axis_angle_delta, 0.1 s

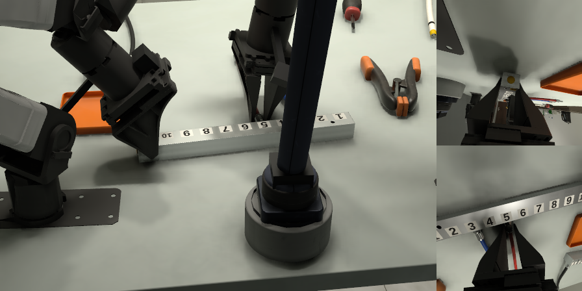R 223 13 22, -1 19 -98, -15 97 19, 18. L 166 168 18, 9 -61 -79, 99 13 1, 30. Camera -638 103 578, 82 -3 -58, -4 -100 -1

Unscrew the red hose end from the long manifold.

right position: -0.1 0.2 -0.1; rotation: -0.99 -0.13 0.01 17.9
left gripper: 2.0
